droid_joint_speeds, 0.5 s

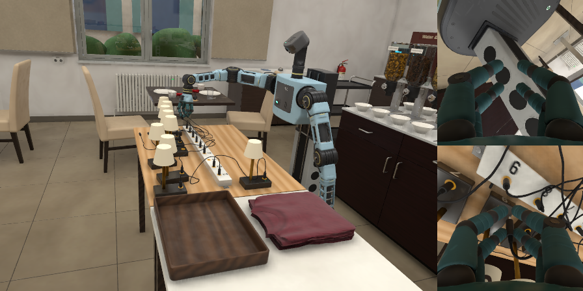R joints 97 48 -104 63 104 -76 -112, 601 -342 927, 11 13 -98, -58 82 4, 3, tips 19 -10 131, 19 10 131, -19 12 132, -19 -12 132. L joints -6 33 -97 32 7 51 -146, -26 223 473, -10 -77 -63, 66 -53 53, 17, tips 19 17 131, 19 -17 131, -19 -16 131, -19 17 131. Torso joints 667. Base. Camera 966 1540 1465, -29 -89 -36, -96 28 7

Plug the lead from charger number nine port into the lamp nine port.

[-0.20, -0.01, 0.07, -0.09, 0.01, 0.37, 0.08, 0.97, 0.000, 0.000, 0.000, 0.000, 0.000, 0.000, 0.000, -0.003, -0.002, 0.000, 0.006, -0.004, 0.00, 0.00, 0.00, 0.00, 0.00, 0.00, 0.00, 0.84, 0.000, 0.000, 0.000, 0.000, 0.000, 0.000, 0.000, 0.000, 0.000, 0.000, 0.000, 0.000, 0.000, 0.000, 0.000, 0.000]
